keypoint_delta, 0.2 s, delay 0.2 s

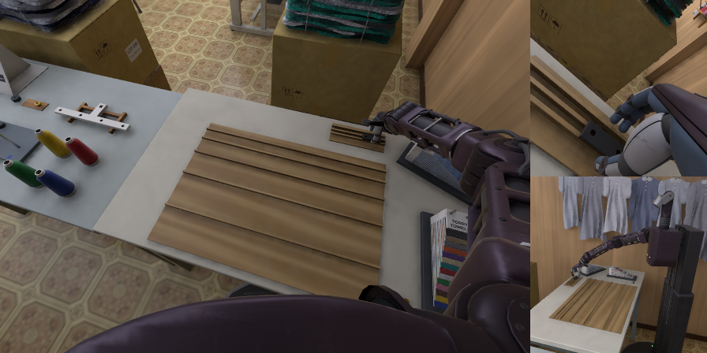R 352 611 504, 0 100 0, 29 0 96, 38, tips 13 14 105, 20 65 106, 5 63 105, -8 33 56, -18 33 50. Base. Head -3 60. Camera 1427, 0 87 50, 100 0 0

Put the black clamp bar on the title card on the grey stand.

R500512500503499511496499488t500506498i499494499m500496499r500500499l501500499 B500500500
